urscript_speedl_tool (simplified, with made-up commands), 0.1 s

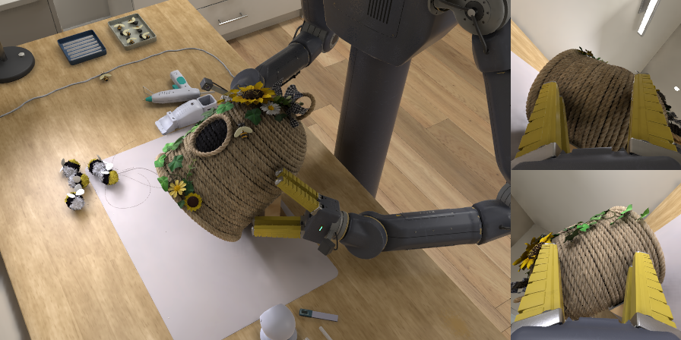R -81 906 940, -31 -26 -91, -37 92 -14, 110. L 21 907 726, -94 -33 12, 35 -92 19, 110. Camera 1089, 0 75 67, 100 0 0

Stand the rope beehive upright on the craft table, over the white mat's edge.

right: speedl(in_tool([0.000, 0.000, 0.000, 0.00, 0.00, 0.00]), a=5)
right: rq_move(0)
left: speedl(in_tool([0.000, -0.006, 0.004, 0.00, 0.00, 0.00]), a=5)
left: rq_move(0)
